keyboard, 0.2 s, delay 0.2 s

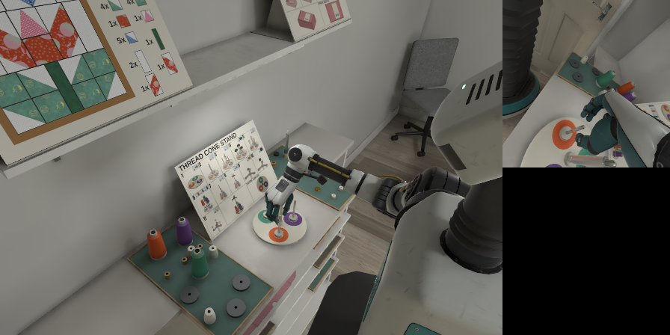R 107 827 813, 0 100 1, -75 0 -66, 30, tips 15 24 125, 24 69 125, 7 70 125, -10 40 66, -22 40 59. Base. Camera 941, 1 61 80, 100 -1 0

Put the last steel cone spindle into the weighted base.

> r1 w1
